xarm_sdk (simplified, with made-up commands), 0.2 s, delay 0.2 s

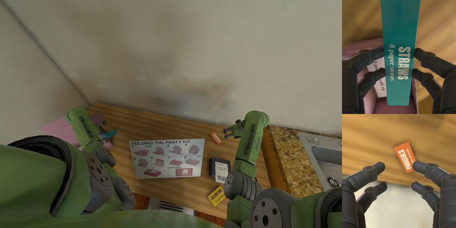R 498 -321 173, 17 4 -98, -22 98 0, 40, tips 19 -28 147, 18 28 147, -18 28 147, -18 -28 146. L 363 542 129, 0 -1 -100, -78 -62 1, 40, tips 19 28 146, 18 -28 146, -18 -28 146, -18 28 146. Base. Camera 105 12 858, 59 10 -80, 16 -99 0
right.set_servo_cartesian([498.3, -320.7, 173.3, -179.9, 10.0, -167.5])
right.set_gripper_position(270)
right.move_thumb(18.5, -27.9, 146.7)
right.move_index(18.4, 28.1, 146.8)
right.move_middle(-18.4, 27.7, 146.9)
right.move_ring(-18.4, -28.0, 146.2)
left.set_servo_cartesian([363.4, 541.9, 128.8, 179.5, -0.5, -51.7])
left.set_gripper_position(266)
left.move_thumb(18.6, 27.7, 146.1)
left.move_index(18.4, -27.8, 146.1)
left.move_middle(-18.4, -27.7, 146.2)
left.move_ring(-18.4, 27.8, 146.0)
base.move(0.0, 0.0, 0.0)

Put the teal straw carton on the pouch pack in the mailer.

right.set_servo_cartesian([498.2, -320.3, 173.3, -179.9, 10.0, -167.5])
right.move_index(18.4, 28.8, 146.6)
right.move_middle(-18.4, 27.7, 147.0)
right.move_ring(-18.4, -28.1, 146.2)
left.set_servo_cartesian([317.2, 642.6, 134.8, 179.7, -0.1, -42.8])
left.set_gripper_position(168)
left.move_thumb(18.6, 19.2, 143.7)
left.move_index(18.4, -14.2, 142.6)
left.move_middle(-18.4, -15.0, 142.7)
left.move_ring(-18.4, 14.4, 142.4)
base.move(-0.1, 0.2, 0.0)
